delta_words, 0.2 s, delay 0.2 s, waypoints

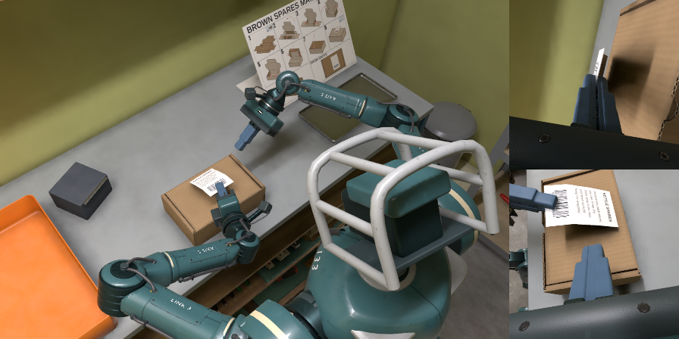R -32 963 841, -60 65 -47, -63 -1 78, 0. L -84 999 723, -31 20 93, 14 98 -16, 0. Base. Camera 1131, 0 79 62, 100 -1 0

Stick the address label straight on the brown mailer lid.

R left 30 down 10 near 10 tipaway 0 L down 15 close 1 B500500500
